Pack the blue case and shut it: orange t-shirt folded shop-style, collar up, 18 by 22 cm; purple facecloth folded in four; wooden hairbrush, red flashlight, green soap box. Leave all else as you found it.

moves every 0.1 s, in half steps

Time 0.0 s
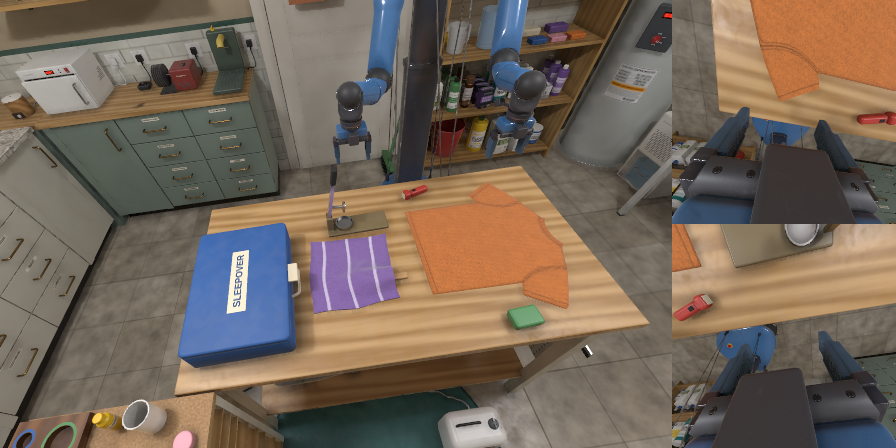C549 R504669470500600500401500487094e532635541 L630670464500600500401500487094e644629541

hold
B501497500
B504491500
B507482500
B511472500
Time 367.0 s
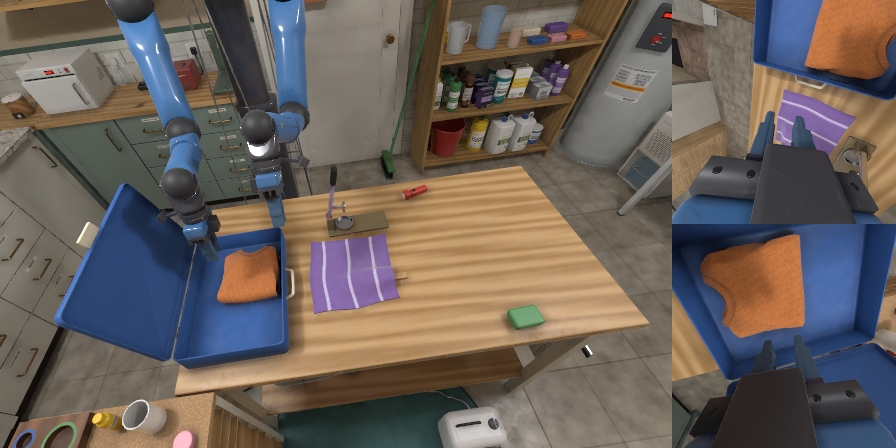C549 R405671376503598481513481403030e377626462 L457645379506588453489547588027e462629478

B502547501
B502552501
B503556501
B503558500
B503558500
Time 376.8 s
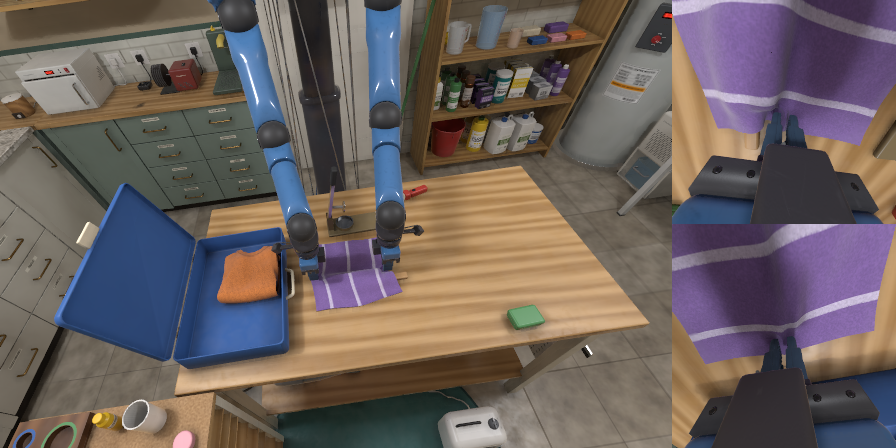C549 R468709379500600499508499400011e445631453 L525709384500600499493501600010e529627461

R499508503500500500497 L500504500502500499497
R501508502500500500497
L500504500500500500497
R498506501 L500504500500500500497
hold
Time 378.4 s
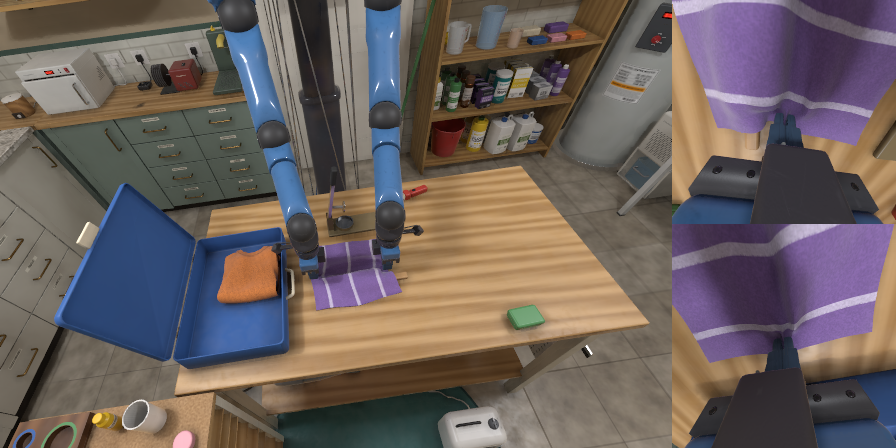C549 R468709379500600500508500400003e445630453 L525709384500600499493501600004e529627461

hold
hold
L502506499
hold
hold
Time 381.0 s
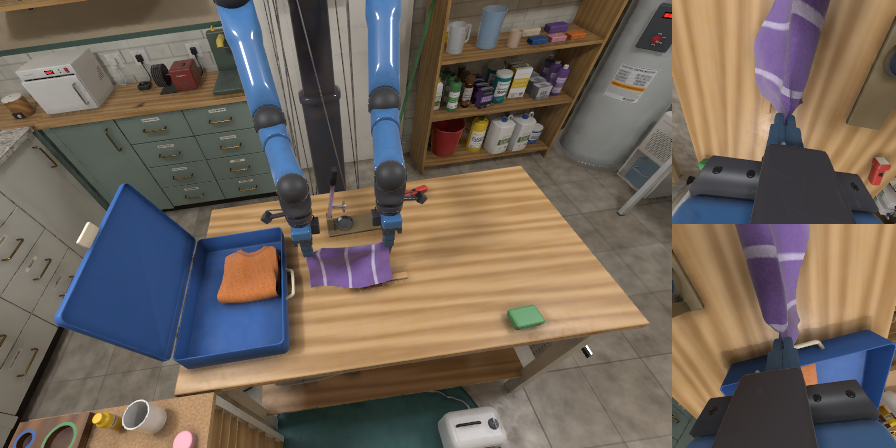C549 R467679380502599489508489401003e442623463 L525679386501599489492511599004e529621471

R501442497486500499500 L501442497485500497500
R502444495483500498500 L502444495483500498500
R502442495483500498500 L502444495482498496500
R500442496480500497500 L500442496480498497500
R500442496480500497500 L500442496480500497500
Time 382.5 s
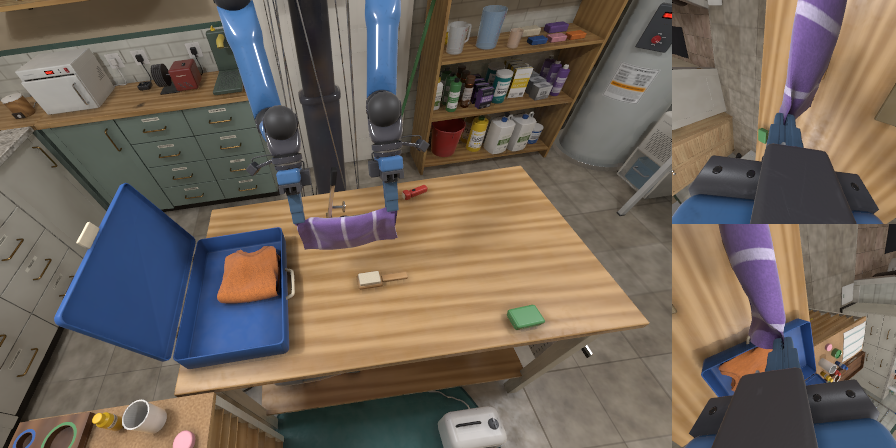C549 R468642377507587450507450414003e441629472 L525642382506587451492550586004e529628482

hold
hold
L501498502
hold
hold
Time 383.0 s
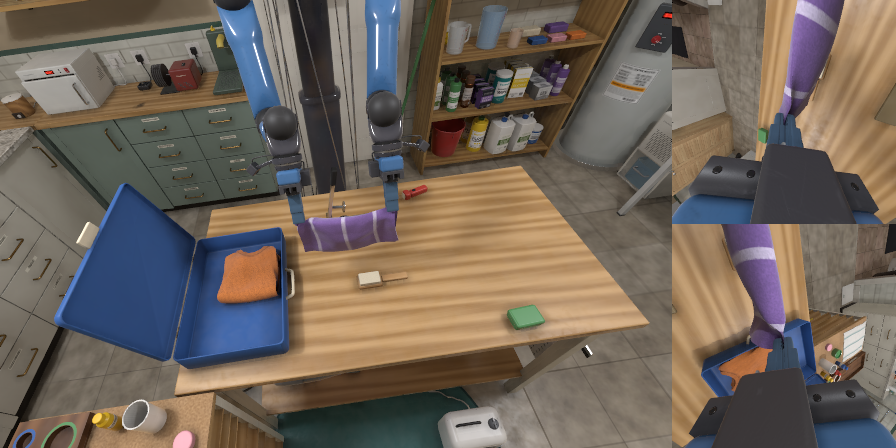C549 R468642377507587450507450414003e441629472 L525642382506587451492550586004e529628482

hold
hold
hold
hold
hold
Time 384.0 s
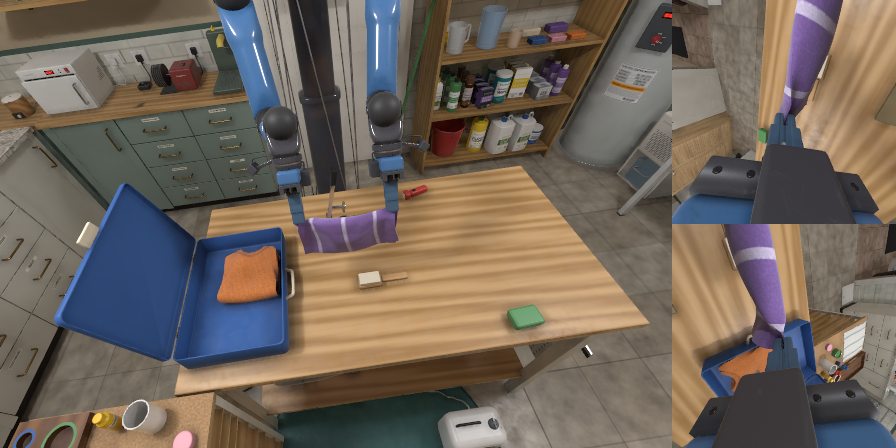C549 R468642377507587450507450414003e441629472 L526642382506587451492550586004e529628482

hold
hold
hold
hold
hold
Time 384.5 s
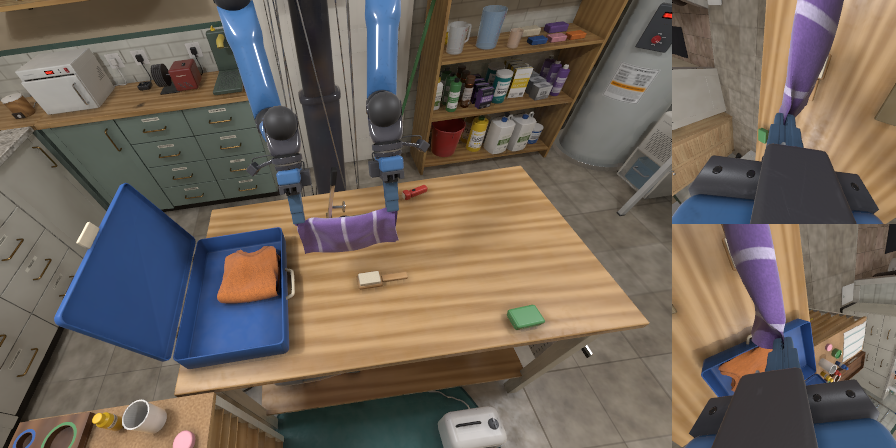C549 R468642377507587450507450414003e441629472 L525642382506587451492550586004e529628482

hold
B500501500
B500505500
B500511500
B500519500
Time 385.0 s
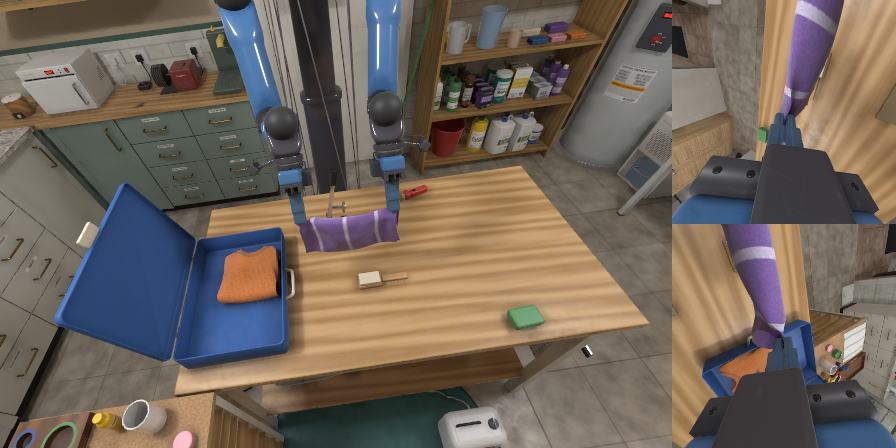C549 R469642377507587450507450414003e443629472 L527642382506587451492550587004e531628482

L508500502 B500527500
B500534499
B500540499
B500546500
B500550500
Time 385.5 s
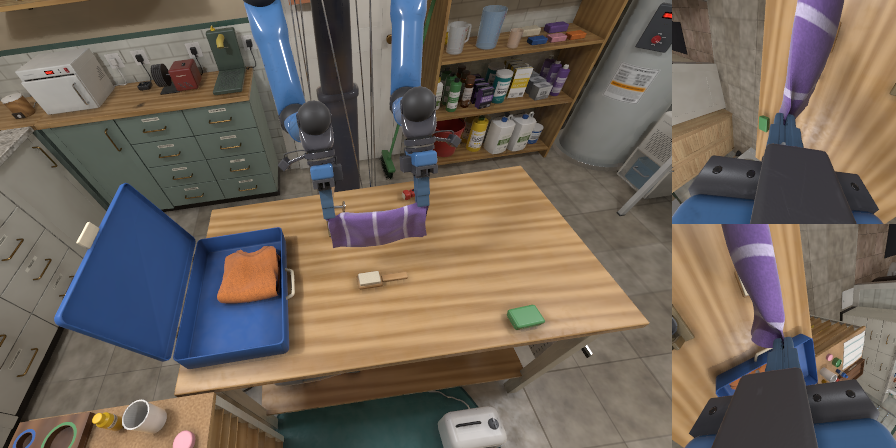C549 R487642379507587450507450414003e463629475 L544642384506587451492550587004e550628484

B500554499
B500556499
B500559499
B500560499
B500561499
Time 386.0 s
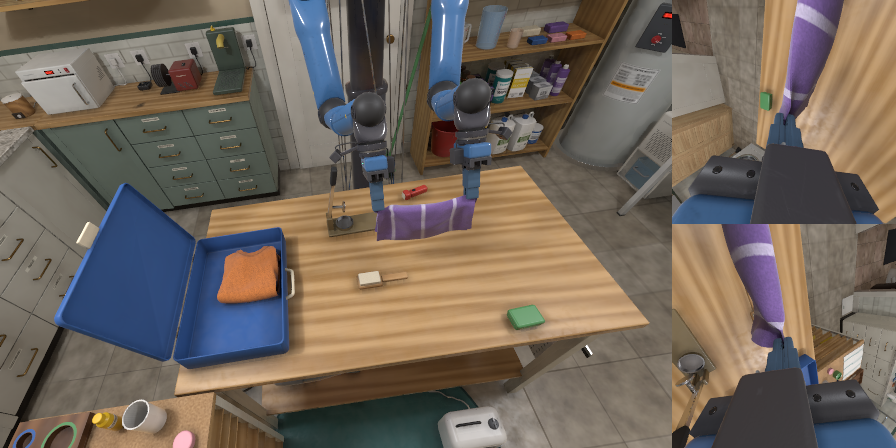C549 R517642383506587450507450414003e494629479 L575642388506587451493550587004e582628488

B500560500
B500558499
L498498501499500498500 B500554499
B499550499
B499547500
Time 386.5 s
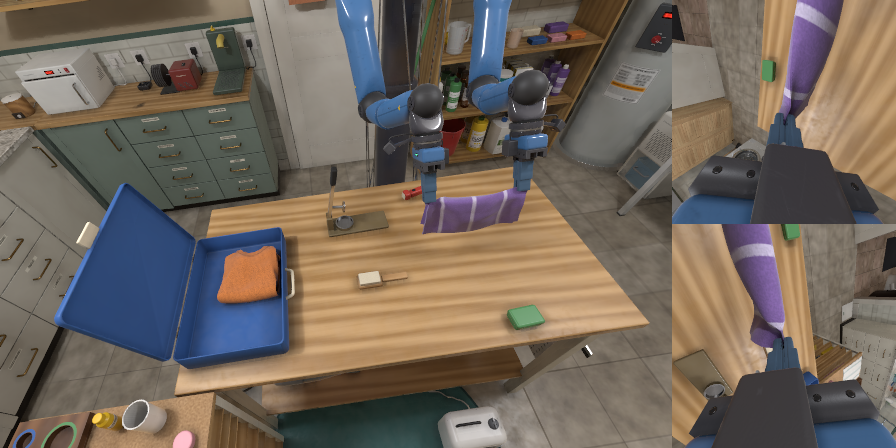C549 R549642387506587450506450414003e525629483 L607642392506587451493550586004e613628492

B500541500
B500535500
B500528499
L495500498 B500521499
B500514500
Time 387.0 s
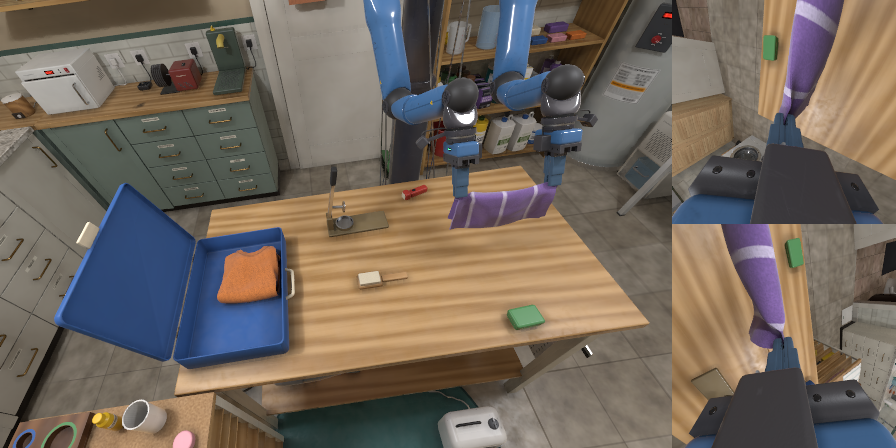C549 R570642390506587450506450414003e543629486 L628642395506587451493550586004e631628494

hold
hold
hold
hold
hold
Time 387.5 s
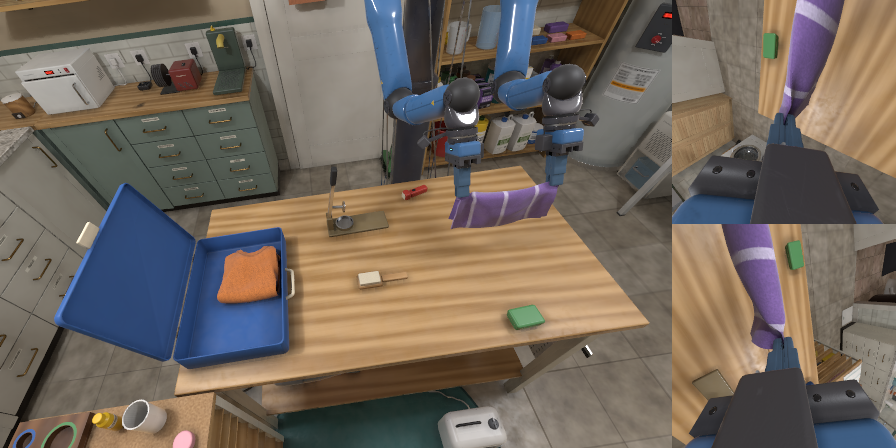C549 R570642390506587450506450414003e544629486 L627642395506587451493550586004e632628495

hold
hold
R501502502 L501502502
R498516501e500516500 L498514501e500516500
R497532499e500534500 L497532499e500534500
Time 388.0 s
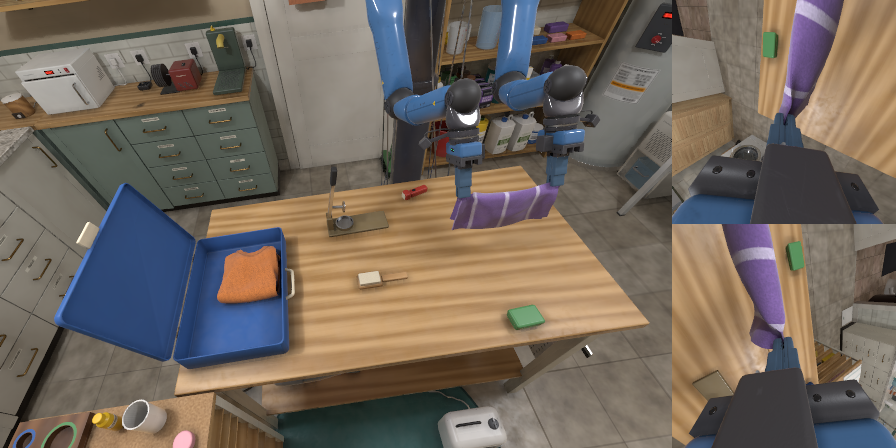C549 R571644390506587450506450414003e544631486 L628644395506587451493550586004e632629495

R497544499e500542500 L497544499e500542500
R500548500e499542503 L500548500e499542503
R503544501e499542503 L503546501e499542503
R501536502e502540499 L503536501e500540500
R498522501e502534495 L500522500e500534496
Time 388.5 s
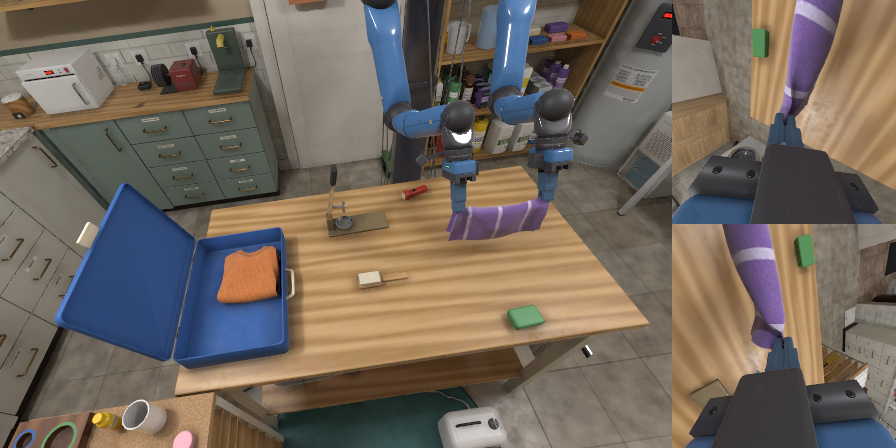C549 R571656390506587450506450414003e544642486 L628656395506587451493550587004e632641495

R498506501 L498506501
hold
hold
hold
hold
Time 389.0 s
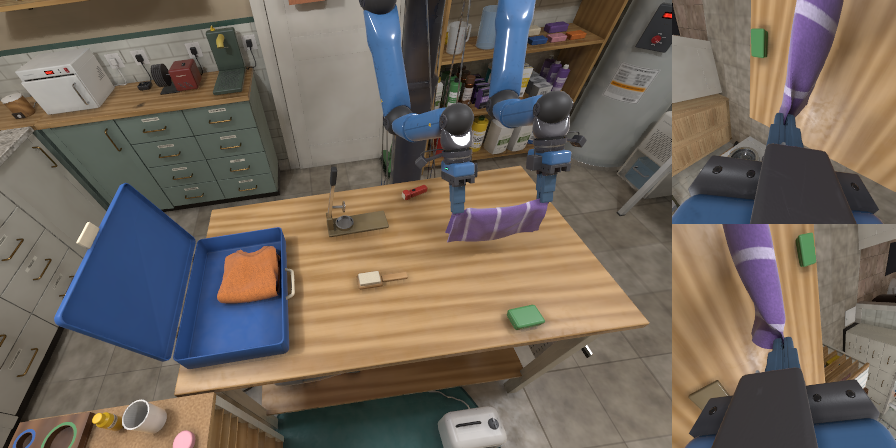C549 R570657390506587450506450414003e544644486 L628657395506587451493550586004e632643495

hold
hold
R500500500
hold
hold
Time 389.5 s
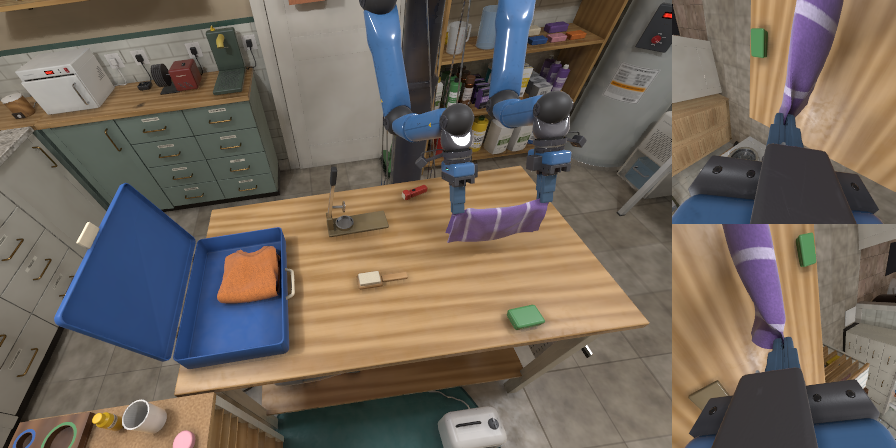C549 R570657390506587450506450414003e544644486 L628657395506587451493550586004e632643495

hold
R485504511503512501500 L486504487503512501500
R469510522504524500500 L472510475504524500500
R465514527504526500500 L464512470504528500500
R466514526505526502500 L463514471504528500500
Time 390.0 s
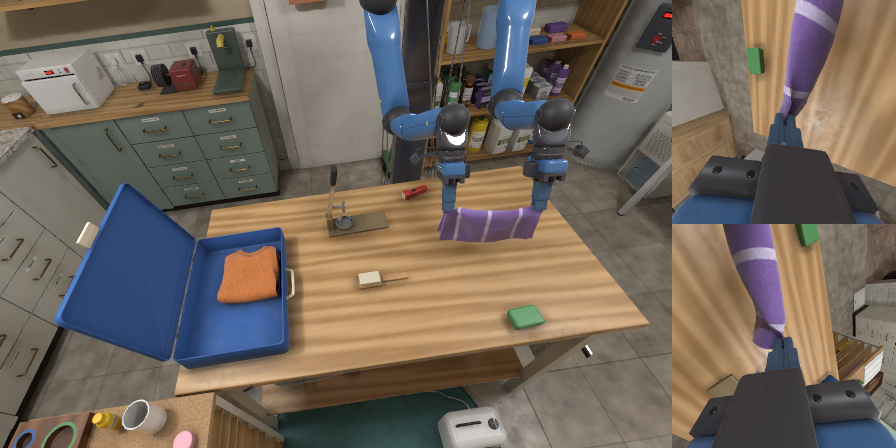C549 R564659395498588453492453412003e543646489 L622660390498588453508547588004e631640491

R468516525507528501500 L462514473504526500500
R471516526506528499500 L461516476504526500500
R473516525504526500500 L461516476504526500500
R474518526504526500500 L461516476504526500500
R474520526504528500500 L457516476504528500500
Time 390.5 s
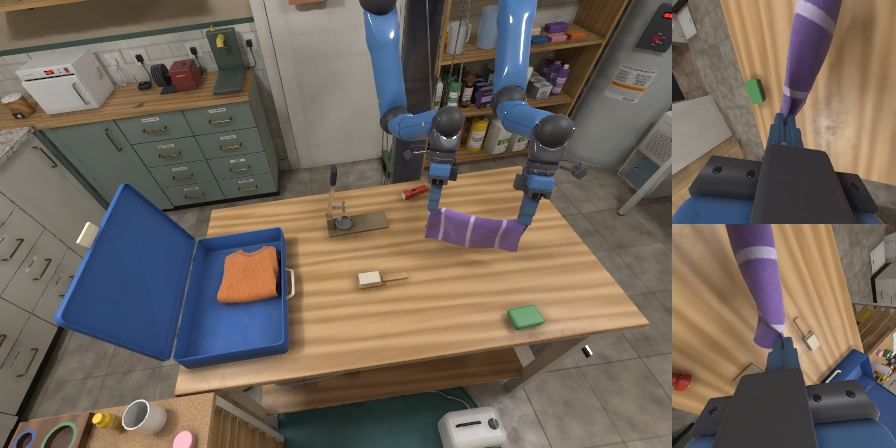C549 R557664402487590459470457415003e542648493 L611664383487591460530542586004e629634483

R474520526506528499500 L455518477504528500500
R475520528506528499500 L450520476503530498500
R473522529506530499500 L445522476503532498500
R475524528504530500500 L444522479503530498500
R479524528503528498500 L449522483502526499500
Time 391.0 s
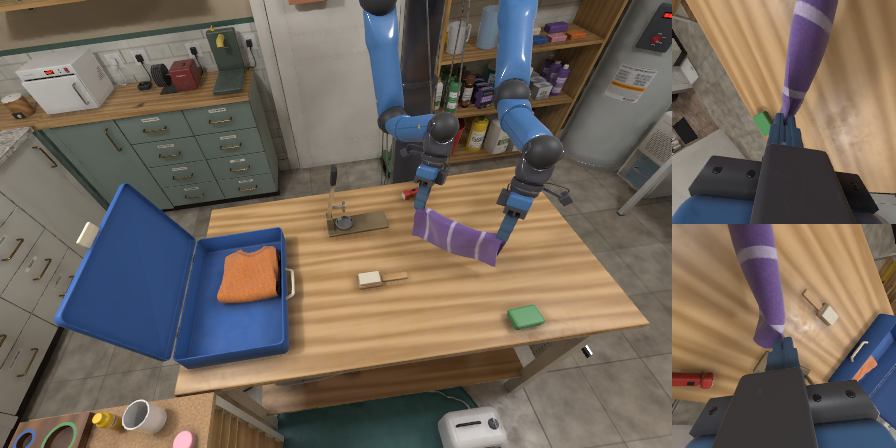C549 R549671409478592468447462424003e540650497 L597671376478592468553538576004e625625474

R484524525503522498500 L458522491502522499500
R488524520502516499500 L469522499502516499500
R497524520 L487522505500508500500
R506522519500504500500 L503522514
R514522520 L516524521
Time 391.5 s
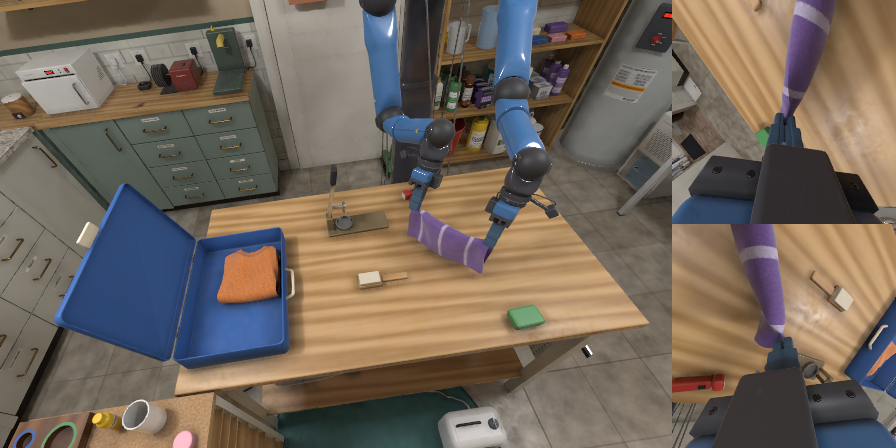C549 R548677415476593472439463430003e539652501 L592677377476593471560538570004e622622472

R520522523500500500500 L522522522
R524522523 L523522524
R523522524 L523522524
R520524523 L520524523
R519522521 L519524521
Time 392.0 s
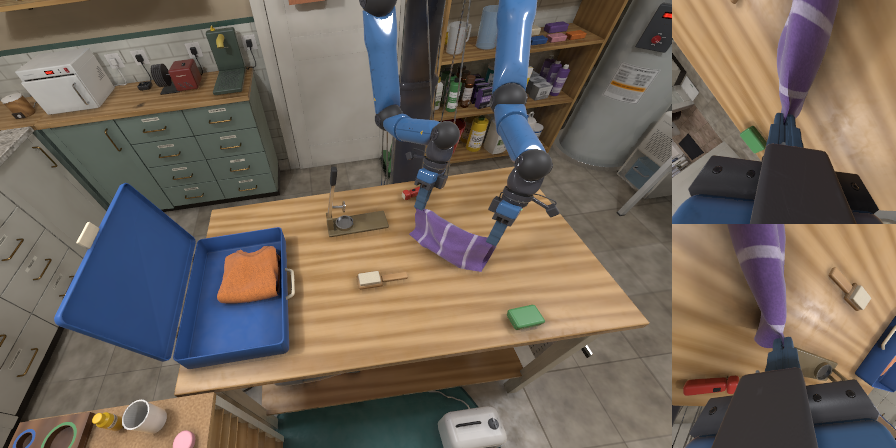C549 R554684421475593472440463430003e539653507 L598684383476593471560538570004e626630478

R519522521 L519522521
R519522521 L519522521
R517522522 L519522521
R517522522 L517522522
R519522521 L517522522
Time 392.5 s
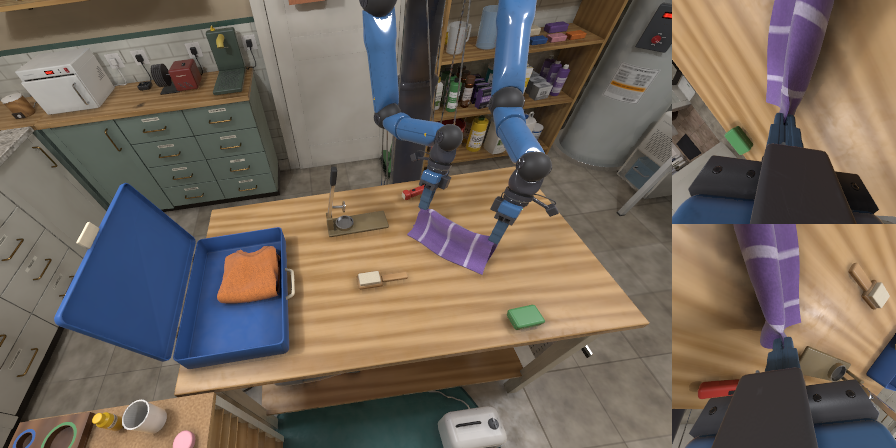C549 R560690427476593472440463430003e538654512 L603690389476593471560538570004e629636485

R519522521 L519522521
R518524524 L520524523
R518524524498500501500 L520524523498502501500
R520524523 L520526523
R520524523498500501500 L520524523497500502500
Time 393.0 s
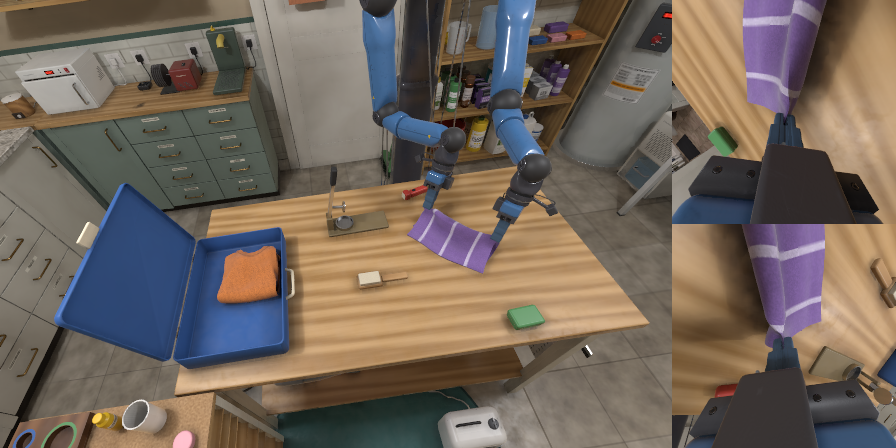C549 R565697433475592471440461430003e537655517 L609697396475592471560539570004e631641492

R519524521497502502500 L519524521497500502500
R516522521 L516522521
R515520519 L515520519498500501500
R514520517500500500500 L513518515
R513518515 L513518515
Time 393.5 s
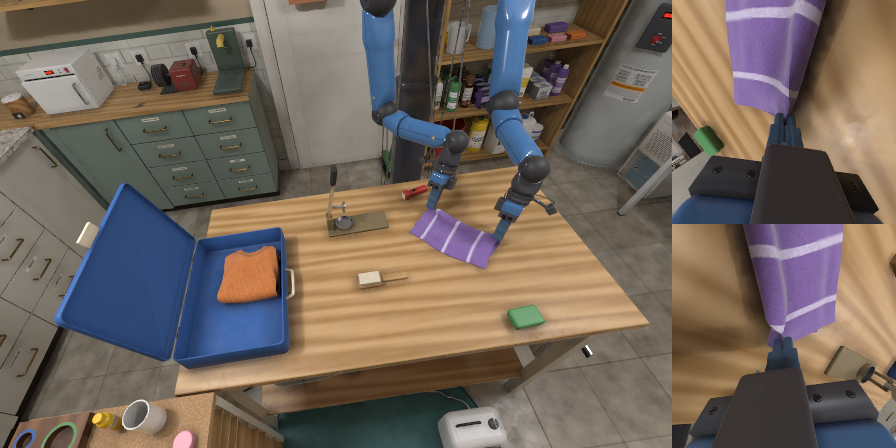C549 R569703439473591469440459431003e536655520 L613703401474591469559541569004e634645498

R513516515 L513516515
R512514514 L511516515
R510512513 L510514513
R509512511 L510512510
R508512509 L508510509
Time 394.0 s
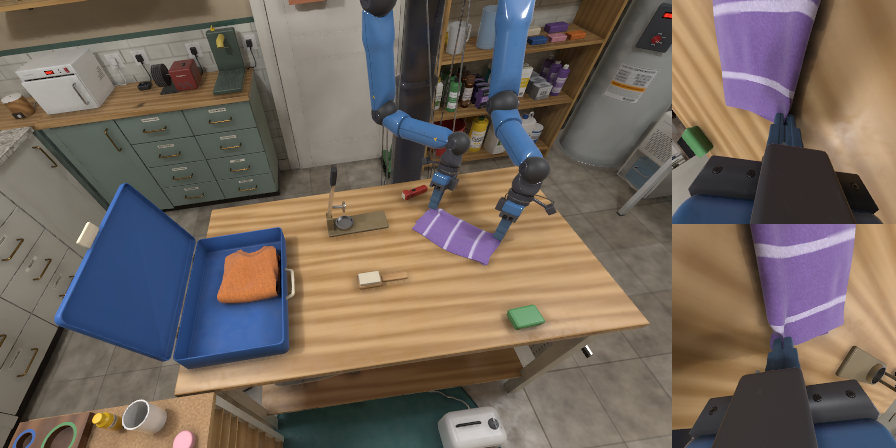C549 R572707442473591469440460431003e536656521 L616707404474591469559541569004e635647502

L506506506
R501502502
L500500500
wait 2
R501500502
R501502502506500494500 L500500500503502498500
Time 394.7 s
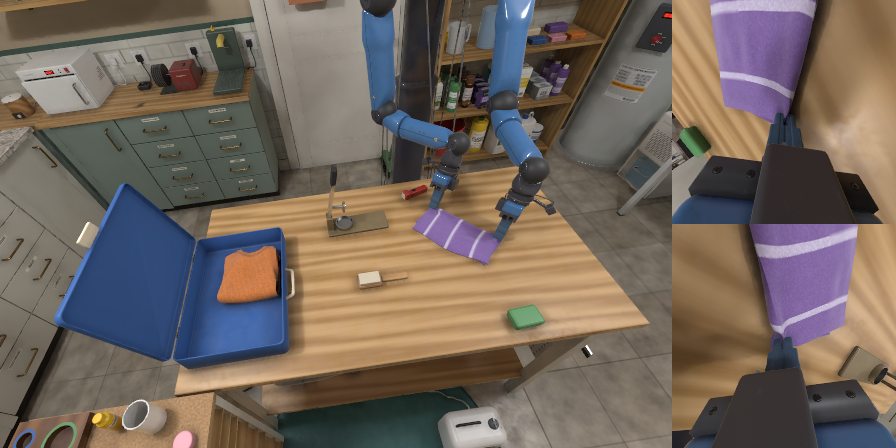C549 R573708442474591469440460431003e536656521 L616708405474591469559541569004e635647503

R500506500515500487500 L499504498508502493500
R498506501521500481500 L499504498512500489500
R501506502525500479500 L499504498514500488500
R502506503525500479500 L497502499513502490500
R503506505524500482500 L500502500511500491500
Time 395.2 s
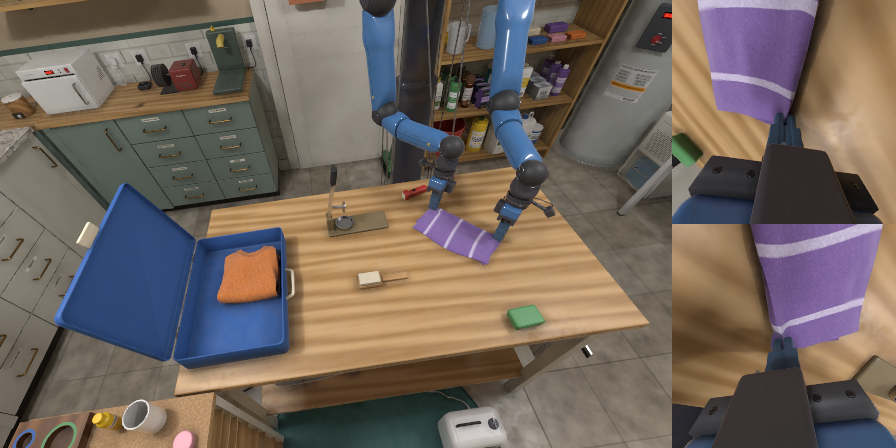C549 R573708443489599487436483425003e537655518 L616708404481596478563529572004e633644496

R504506507519500485500 L501504502509500492500
R503506505511500491500
R503506505507500496500
R504504507 L500504500
R504506507503500498500
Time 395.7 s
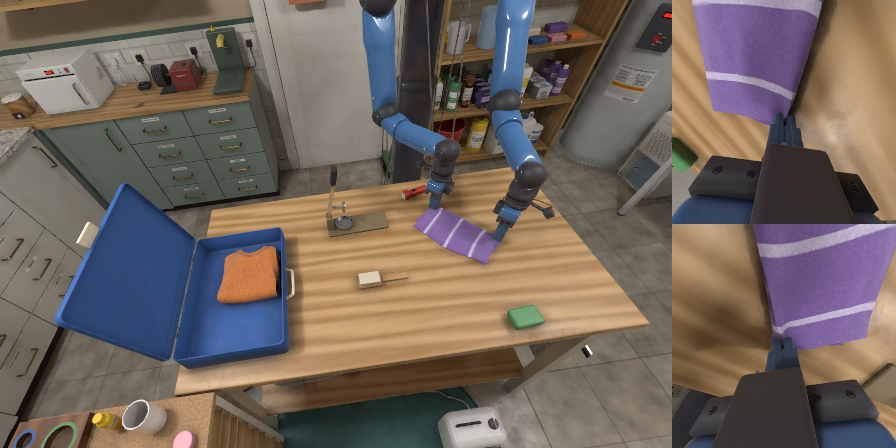C549 R574708444497600496435495424003e537655516 L616709405484597482564524573004e633643494

R504506507505500497500
R507506508505500497500
R508506509
R509506511503500498500
R509506511505500497500
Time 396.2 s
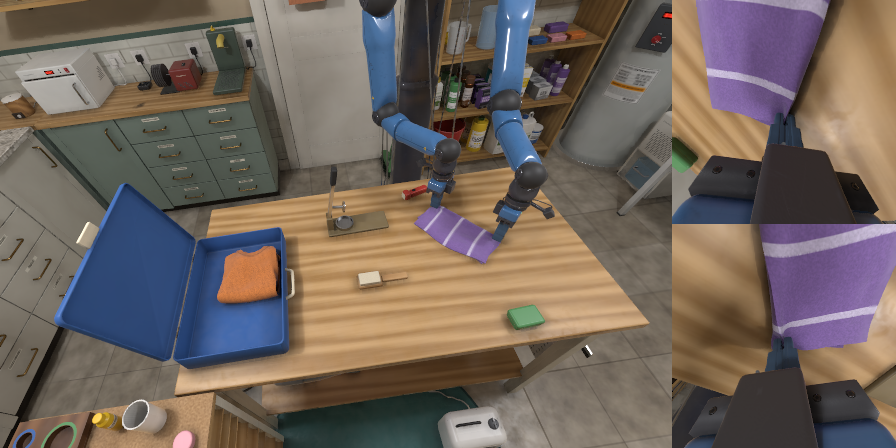C549 R576708446499600498435497424003e537655516 L616709405484597482564524573004e633643494

R508506509
hold
hold
hold
R500500500500500500500
hold
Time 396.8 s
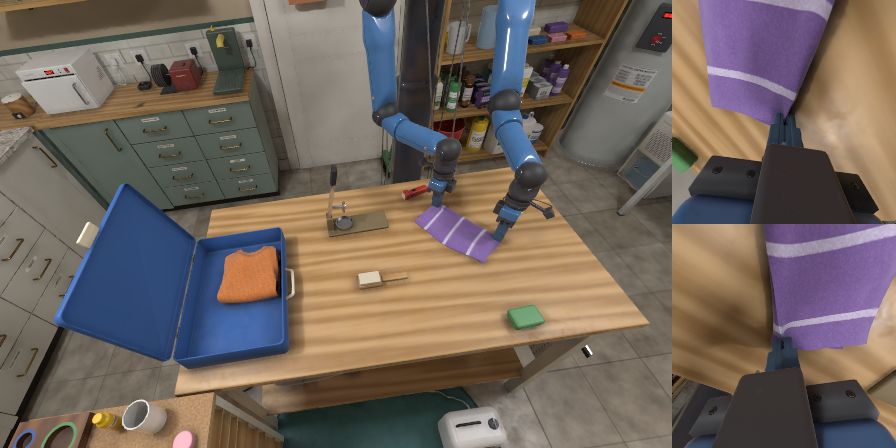C549 R577708447500600499435499424003e537655516 L616709405484597482564524573004e633643494

hold
hold
hold
R500500500
hold
hold
hold
R500500500
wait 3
R501504502502500499510 L501502502498500501500
R499506503504498500506 L501500502495500503510
